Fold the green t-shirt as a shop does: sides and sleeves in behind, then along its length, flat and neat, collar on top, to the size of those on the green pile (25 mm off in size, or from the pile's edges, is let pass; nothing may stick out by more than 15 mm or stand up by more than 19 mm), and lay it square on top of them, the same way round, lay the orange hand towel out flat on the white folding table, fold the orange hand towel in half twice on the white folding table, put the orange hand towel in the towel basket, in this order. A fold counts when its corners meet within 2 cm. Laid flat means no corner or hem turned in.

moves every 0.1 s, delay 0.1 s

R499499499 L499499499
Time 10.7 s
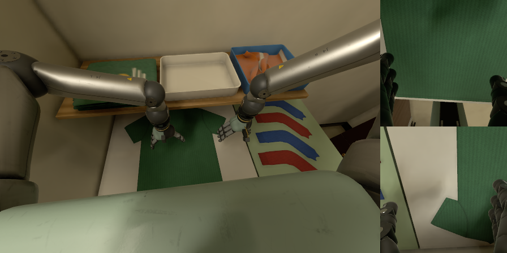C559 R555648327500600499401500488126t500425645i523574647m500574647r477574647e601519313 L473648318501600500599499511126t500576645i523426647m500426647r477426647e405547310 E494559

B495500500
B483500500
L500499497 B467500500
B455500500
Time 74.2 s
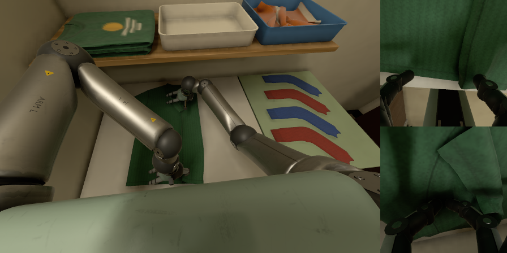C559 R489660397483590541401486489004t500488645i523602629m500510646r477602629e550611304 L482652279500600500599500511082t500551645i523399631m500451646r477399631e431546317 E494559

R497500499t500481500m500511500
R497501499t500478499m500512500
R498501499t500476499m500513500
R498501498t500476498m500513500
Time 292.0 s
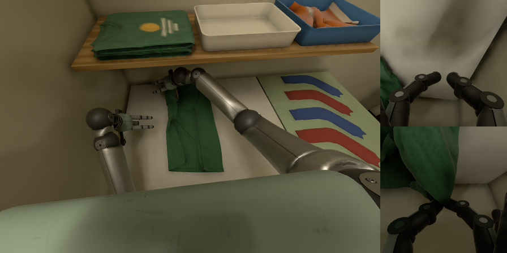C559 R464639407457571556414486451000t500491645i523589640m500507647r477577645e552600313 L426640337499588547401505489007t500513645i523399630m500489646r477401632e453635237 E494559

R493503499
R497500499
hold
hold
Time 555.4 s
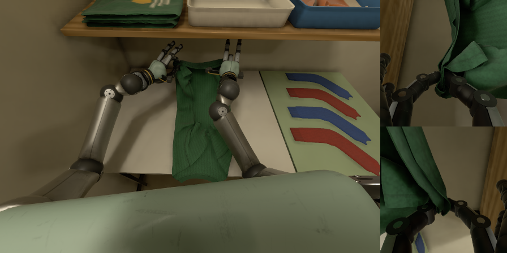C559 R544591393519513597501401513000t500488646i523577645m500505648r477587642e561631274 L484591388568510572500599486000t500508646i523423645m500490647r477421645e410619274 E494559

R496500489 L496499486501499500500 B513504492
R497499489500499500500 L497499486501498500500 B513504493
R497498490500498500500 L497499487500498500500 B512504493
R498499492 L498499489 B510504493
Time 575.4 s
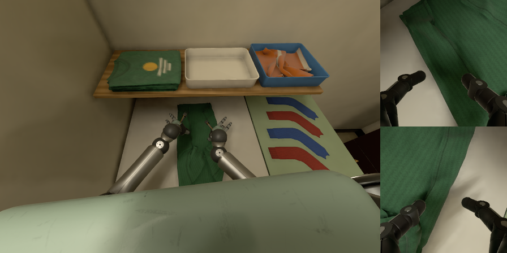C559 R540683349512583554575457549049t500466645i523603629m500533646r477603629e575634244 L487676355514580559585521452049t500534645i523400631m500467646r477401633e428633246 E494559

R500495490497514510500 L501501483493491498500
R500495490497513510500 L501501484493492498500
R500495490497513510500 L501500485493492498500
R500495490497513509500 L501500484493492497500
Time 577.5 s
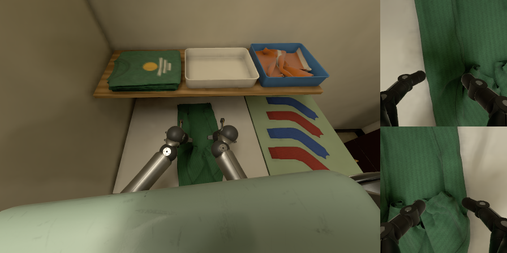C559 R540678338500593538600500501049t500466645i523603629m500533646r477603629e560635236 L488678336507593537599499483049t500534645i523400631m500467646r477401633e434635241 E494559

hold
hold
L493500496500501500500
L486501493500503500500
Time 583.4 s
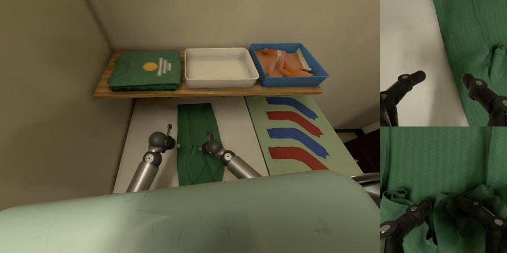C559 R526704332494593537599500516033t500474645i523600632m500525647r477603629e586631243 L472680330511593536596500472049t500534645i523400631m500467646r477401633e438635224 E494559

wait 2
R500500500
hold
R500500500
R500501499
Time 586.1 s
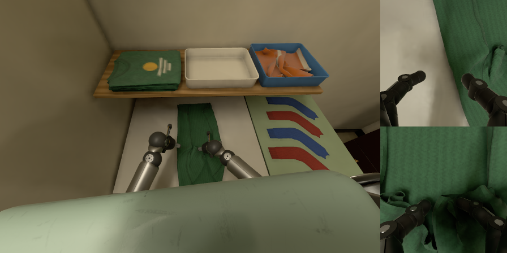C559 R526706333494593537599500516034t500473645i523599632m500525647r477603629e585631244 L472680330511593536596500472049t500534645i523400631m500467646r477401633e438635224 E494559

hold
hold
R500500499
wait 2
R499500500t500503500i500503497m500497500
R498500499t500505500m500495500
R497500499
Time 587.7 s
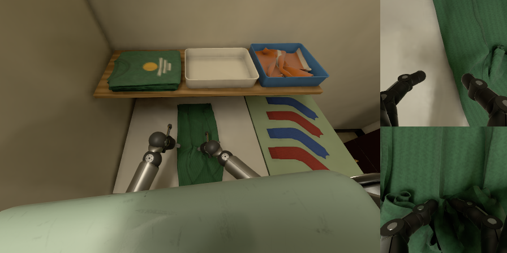C559 R524706333494593537599500516014t500484645i523599633m500516647r477603629e584632245 L472680330511593536596500472049t500534645i523400631m500467646r477401633e438635224 E494559

R496500499m500495500
Rt500505500m500495500
Rt500505500m500494500
R500500499t500505500m500494500
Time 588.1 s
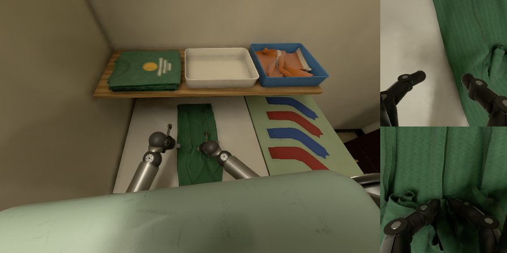C559 R522706333494593537599500516006t500489645i523599633m500512647r477603629e584632245 L472680330511593536596500472049t500534645i523400631m500467646r477401633e438635224 E494559

Rt500506500m500498499
Rt500506500
Rt500507497m500487495r500499501
R500500499t500519489i500501499m500468483r500495504
Rt500529480i500498502m500454468r500494505
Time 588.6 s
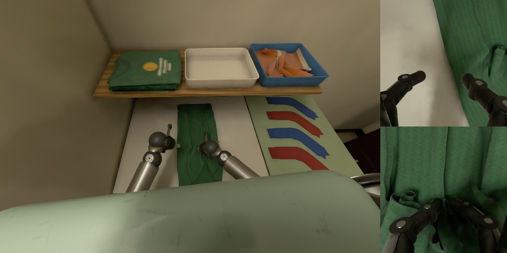C559 R522706333494593537599500517002t500491646i523598633m500511647r477602630e584632245 L472680330511593536596500472049t500534645i523400631m500467646r477401633e438635224 E494559

Rt500532477i500495504m500452462r500494505
Ri500495504r500494505
Rt500531478i500495504m500453463r500494505
R500498499i500495503r500493505
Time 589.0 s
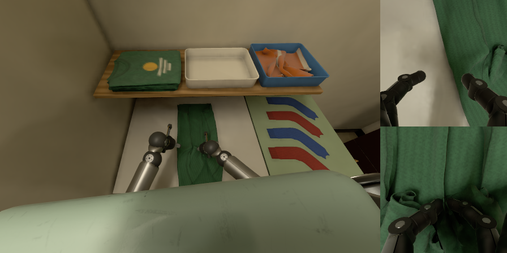C559 R522706333494593537599500517001t500492645i523594637m500510647r477596635e584632245 L472680330511593536596500472049t500534645i523400631m500467646r477401633e438635224 E494559

R500495499r500493505
R501492498i500497502
R500489498i500495503r500495503
R500487497i500494503r500497502
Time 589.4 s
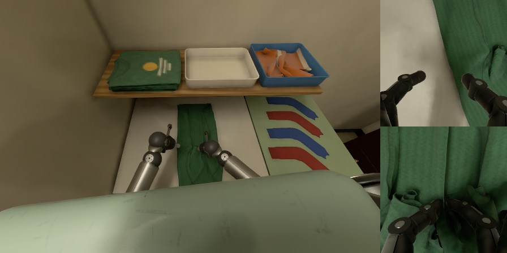C559 R522703332494593537599500516000t500492645i523588640m500510647r477588640e584632244 L472680330511593536596500472049t500534645i523400631m500467646r477401633e438635223 E494559

R501487497499500500500i500496502
R502487496i500497502r500498501
R502487496i500496502r500499500
R503488496i500497502
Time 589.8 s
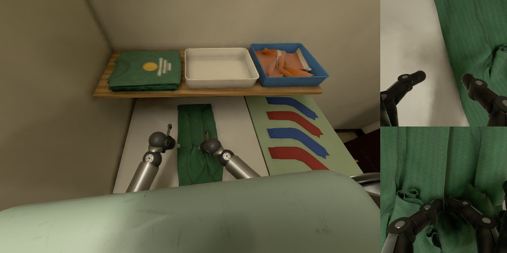C559 R523698331494593536599500517000t500492645i523583643m500510647r477585642e584632242 L472680330511593536596500472049t500534645i523400631m500467646r477401633e438635224 E494559

R504489496i500499500r500498501
R503491495i500499500r500496502
R502495497
Ri500498501
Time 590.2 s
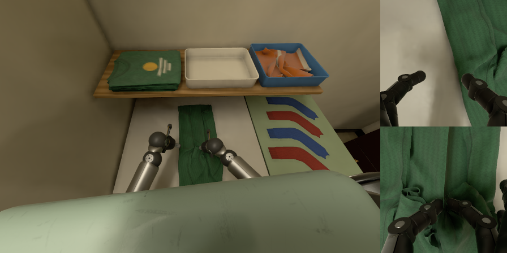C559 R524694330494593536599500517000t500492645i523581644m500510647r477583643e585631240 L472680330511593536596500472049t500534645i523400631m500467646r477401633e438635224 E494559

Ri500497501r500497501
hold
Rr500498501
Rr500498501
R499501500
R498504501
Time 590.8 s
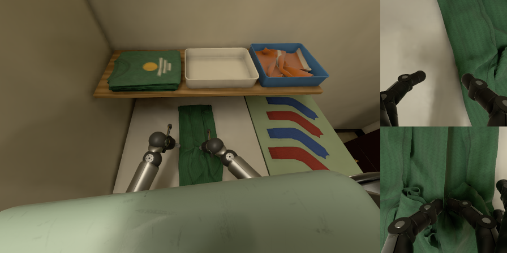C559 R525695330494593536599500517000t500492645i523577645m500510647r477578645e585631240 L472680330511593536596500472049t500534645i523400631m500467646r477401633e438635224 E494559

R497507502501500500500
R497509503
R497510503e501500508
R496510502
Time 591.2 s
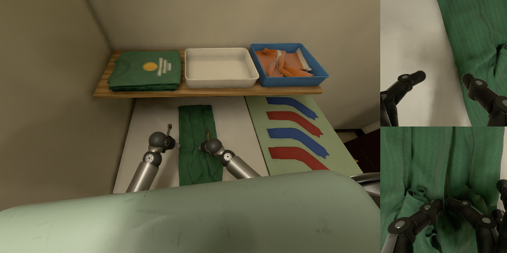C559 R523699331494593537599500517000t500492645i523577645m500510647r477578645e585631242 L472680330511593536596500472049t500534645i523400631m500467646r477401633e438635224 E494559

R497511502501500500500
R497511501
R498510502
R498509501
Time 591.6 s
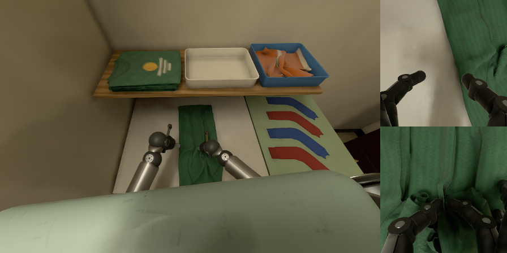C559 R522703332494593537599500517000t500492645i523577645m500510647r477578645e585631244 L472680330511593536596500472049t500534645i523400631m500467646r477401633e438635224 E494559

R499505501
R500502500
hold
R500500499500500501500
hold
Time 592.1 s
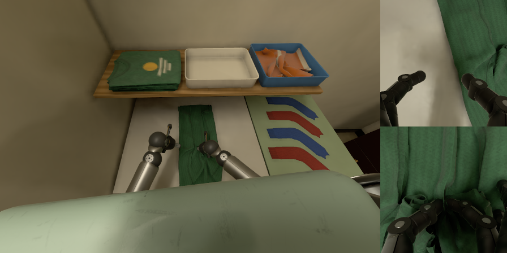C559 R522705333494593537599499516000t500492645i523577645m500510647r477579645e584632245 L472680330511593536596500472049t500534645i523400631m500467646r477401633e438635224 E494559

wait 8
Rt500530479m500454464r500499500
R501501499t500518488i500507497m500467478r500505497
R502501499t500492498i500514492m500498496r500514492
R503500500t500473500i500519489m500523500r500519489
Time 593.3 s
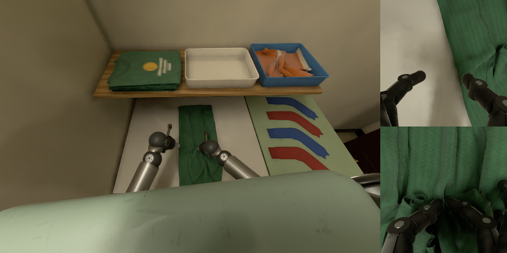C559 R522705333494593537599500516002t500490644i523583643m500509646r477583642e584632245 L472680330511593536596500472049t500534645i523400631m500467646r477401633e438635224 E494559

R503499500t500470500i500517489m500529500r500518488
R502499499t500472500i500514490m500529501r500513490
R502499499t500486500m500513500
R503499500t500496500m500503500
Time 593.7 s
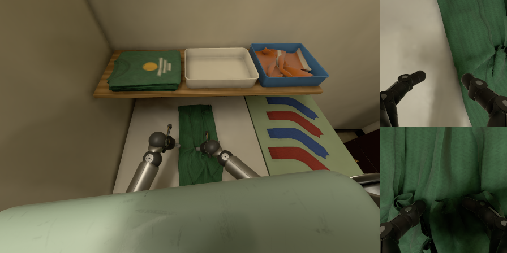C559 R523705333493593537599500516055t500463645i523600631m500536646r477600632e584632244 L472680330511593536596500472049t500534645i523400631m500467646r477401633e438635224 E494559

hold
R502500499t500504500i500501499m500495500r500501499
R502501499t500509499i500498502m500488498r500498502
R503501500t500511499i500494505m500484498r500494505
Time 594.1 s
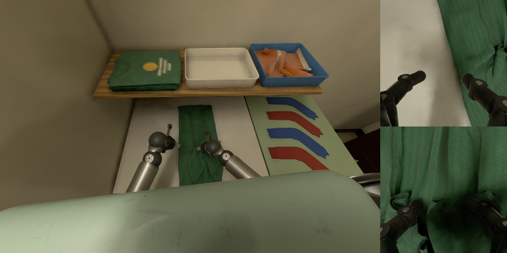C559 R525705333493593537599500516051t500464644i523601631m500533646r477601631e584632244 L472680330511593536596500472049t500534645i523400631m500467646r477401633e438635224 E494559

Rt500508499i500492506m500490498r500492507
R502500500t500506500i500492506m500495500r500492506
R502500500t500504500r500495504
R503500500i500496503m500501501r500499500
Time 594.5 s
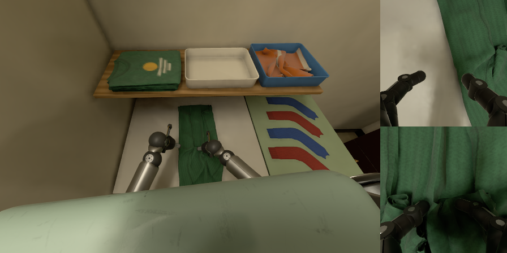C559 R526706334493593537599500516033t500472644i523593637m500523644r477592638e584632243 L472680330511593536596500472049t500534645i523400631m500467646r477401633e438635224 E494559

R502500500i500498501m500501501r500504497
R502501500t500501501i500501499r500506496
R502501500t500500501i500503498m500501501r500507495
Ri500505497r500506495
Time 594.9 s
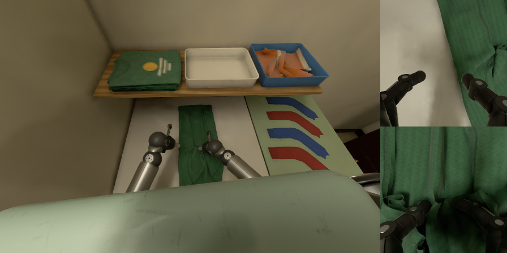C559 R527706334493592537599500516031t500474644i523592638m500523645r477595636e584632243 L472680330511593536596500472049t500534645i523400631m500467646r477401633e438635224 E494559

Ri500505497r500504496
R500500500t500501500i500504497r500503497
Ri500504496
Ri500504496r500505496
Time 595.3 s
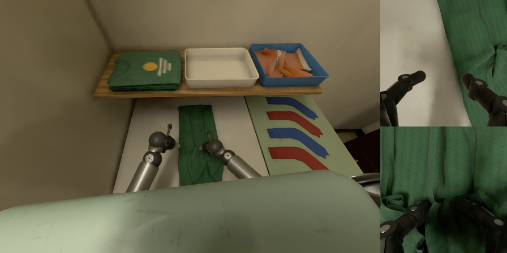C559 R527706334493593537599500516031t500474645i523596635m500523646r477595636e584632243 L472680330511593536596500472049t500534645i523400631m500467646r477401633e438635224 E494559

R500500499r500506495
hold
R500496499t500499500i500505496
R500491497t500497500i500506495m500504501r500504497
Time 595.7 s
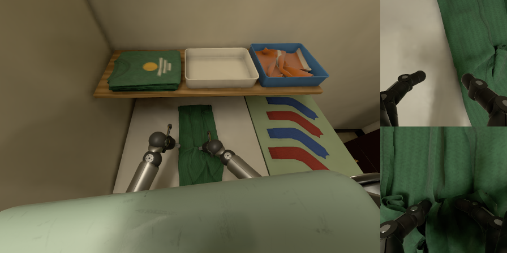C559 R527706334494593537599500516031t500474645i523596635m500523646r477599633e584632243 L472680330511593536596500472049t500534645i523400631m500467646r477401633e438635224 E494559

R500486497t500495500i500506495m500506501
R500484497t500495500m500506500r500503497
R501484498500500499500t500496500i500502498m500504500r500502498
R502484500
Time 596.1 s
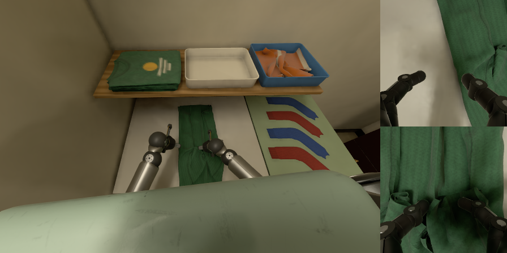C559 R527700333494593537599500516040t500470645i523602630m500528646r477601630e585631241 L472680330511593536596500472049t500534645i523400631m500467646r477401633e438635224 E494559

R505484502
R509485503i500502498
R512486504i500503497
R513488505
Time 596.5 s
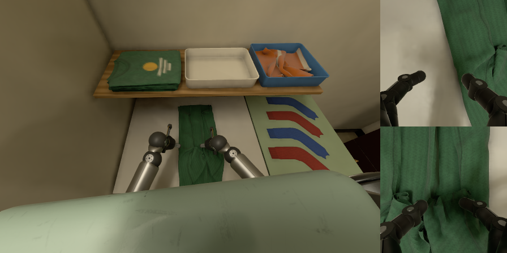C559 R530694335494593537599500516043t500469645i523600631m500529646r477602629e584631239 L472680330511593536596500472049t500534645i523400631m500467646r477401633e438635224 E494559

R513489505e490503494
R513490506e489503496
R511494505e491502498
R505497502e495501500
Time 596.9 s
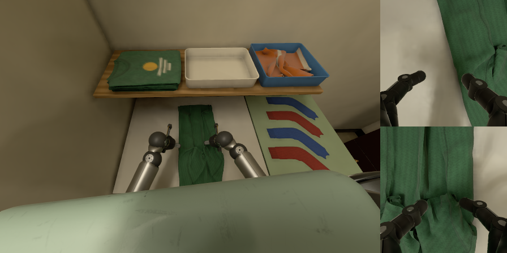C559 R536690337494593537599500517043t500469645i523600631m500529646r477602629e580632236 L472680330511593536596500472049t500534645i523400631m500467646r477401633e438635224 E494559

R502499499500500500500e499500501
R500499499e500500501
Re499500501
hold
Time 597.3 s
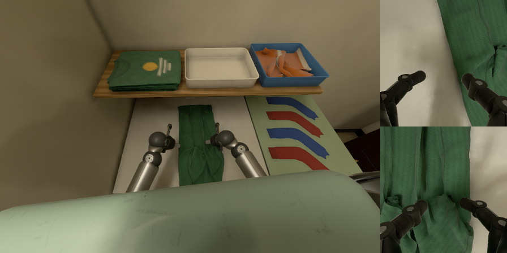C559 R537689338494593537599500517043t500469645i523600631m500529646r477602629e579633236 L472680330511593536596500472049t500534645i523400631m500467646r477401633e438635224 E494559

hold
R501502498500498500500t500501500i500502498m500499500
R502504498500496500500t500505499i500501499m500493499r500498501
R502506497500495500500t500501500i500502498m500499500r500501500
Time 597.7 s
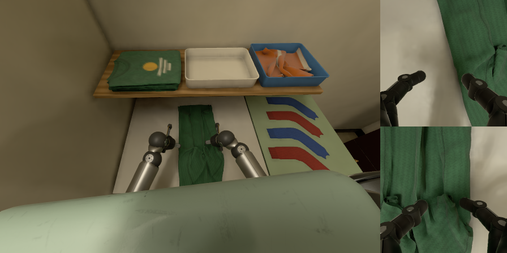C559 R537690337493593537598500519041t500469645i523600632m500528646r477602630e578633235 L472680330511593536596500472049t500534645i523400631m500467646r477401633e438635224 E494559

R502507497500495501500t500504499m500495499r500500501e499500499
R502509498500494501500t500500501i500504496m500502501r500502499
R503510498500494500500
R502511498500494500500
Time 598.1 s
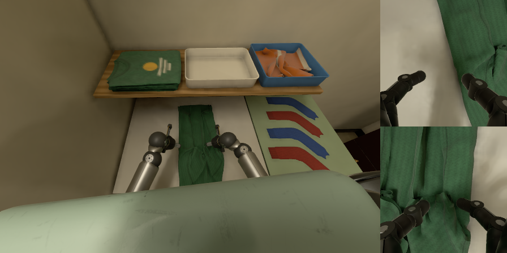C559 R538695337489593536596500528038t500471645i523600632m500526646r477603629e579633235 L472680330511593536596500472049t500534645i523400631m500467646r477401633e438635224 E494559

R501511498500494500500t500499500i500503498
R500511499500496500500
R500512499i500503497
R500512498
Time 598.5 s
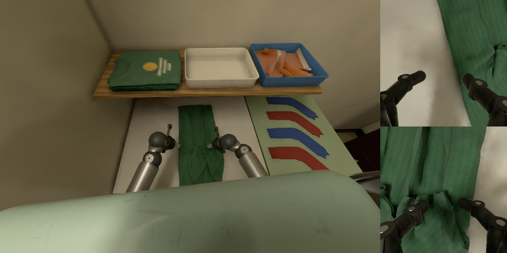C559 R538699336487593535594500533039t500470645i523601630m500527647r477603629e579633235 L472680330511593536596500472049t500534645i523400631m500467646r477401633e438635224 E494559

R500511498i500501499
hold
R500501499
hold
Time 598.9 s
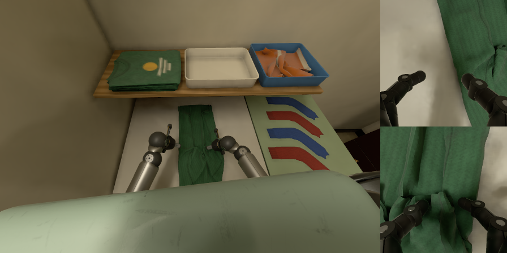C559 R538703336487593535594501533039t500470645i523603629m500527647r477603629e581632236 L472680330511593536596500472049t500534645i523400631m500467646r477401633e438635224 E494559

hold
R499500499t500502500m500498500
R499501499t500505500m500495500
hold
Rt500505500m500495500
R499500499t500505500m500495500
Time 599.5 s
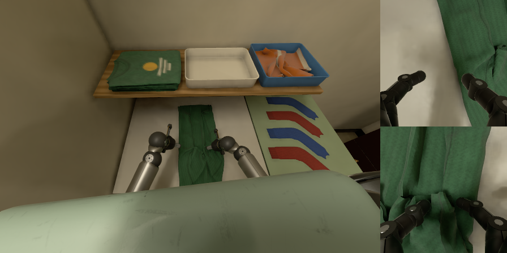C559 R538704336487593535594501533032t500474645i523603629m500523647r477603629e581632236 L472680330511593536596500472049t500534645i523400631m500467646r477401633e438635224 E494559

Rt500505500m500495500
Rt500505500m500495500
R500499499t500505500m500494500
Rt500505500m500495500
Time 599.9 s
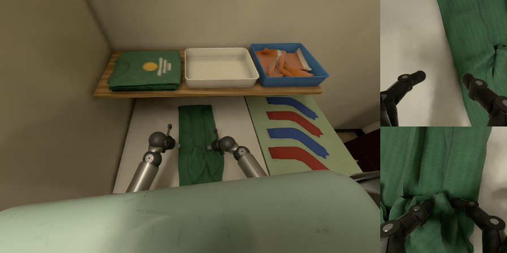C559 R538704336487593535594501533021t500479645i523603629m500518647r477603629e581632236 L472680330511593536596500472049t500534645i523400631m500467646r477401633e438635224 E494559

Rt500505500m500494500
Rt500505500m500494500
Rt500505500m500494500
Rt500505500m500494500
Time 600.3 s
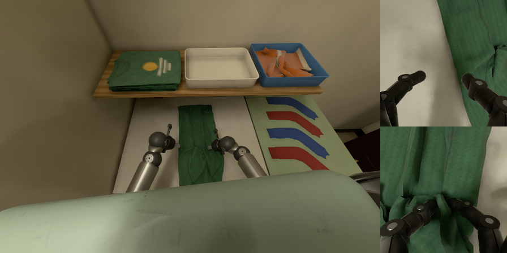C559 R538704336487593535594501533011t500484645i523603629m500512647r477603629e581632236 L472680330511593536596500472049t500534645i523400631m500467646r477401633e438635224 E494559

Rt500505500m500494500
Rt500505500m500494499
Rt500505500m500493499
Rt500506500m500492499
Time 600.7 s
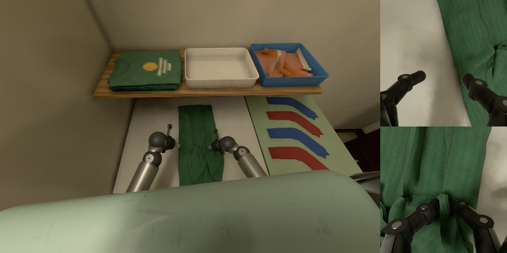C559 R538704336487593535594501533002t500488646i523603629m500508649r477603629e581632236 L472680330511593536596500472049t500534645i523400631m500467646r477401633e438635224 E494559

Rt500503499m500496498
Rt500516493i500497503m500477488r500498502
Rt500528484i500494505m500460472r500495504
Rt500536476i500494505m500451458r500493506
R500498499i500494505r500493505
R500494498501500499500i500494505m500452459r500494505
